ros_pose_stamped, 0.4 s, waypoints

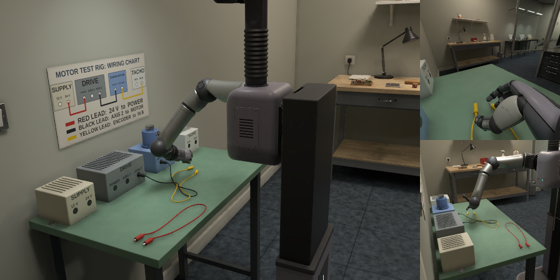R 510 -324 71, 43 -63 -65, -82 -57 0, 20, tips 12 17 104, 13 62 105, 6 37 62, -9 34 55. Base. Camera -356 1034 660, 45 -84 -30, -88 -47 -3
pose: {position: {x: 0.5104, y: -0.3237, z: 0.0707}, orientation: {x: 0.804, y: -0.422, z: 0.370, w: 0.196}}
gripper: {position: 0.0201}
thumb: {thumb_x: 0.0125, thumb_y: 0.0167, thumb_z: 0.1040}
index: {index_x: 0.0130, index_y: 0.0620, index_z: 0.1051}
middle: {middle_x: 0.0055, middle_y: 0.0368, middle_z: 0.0620}
ring: {ring_x: -0.0086, ring_y: 0.0342, ring_z: 0.0550}
base: {forward: 0.0000, left: 0.0000, turn_left: 0.000}

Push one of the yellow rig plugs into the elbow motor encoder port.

pose: {position: {x: 0.4979, y: -0.3258, z: 0.0526}, orientation: {x: 0.738, y: -0.525, z: 0.346, w: 0.245}}
gripper: {position: 0.0198}
thumb: {thumb_x: 0.0126, thumb_y: 0.0165, thumb_z: 0.1040}
middle: {middle_x: 0.0055, middle_y: 0.0368, middle_z: 0.0621}
ring: {ring_x: -0.0086, ring_y: 0.0340, ring_z: 0.0545}
base: {forward: 0.0002, left: 0.0000, turn_left: 0.001}
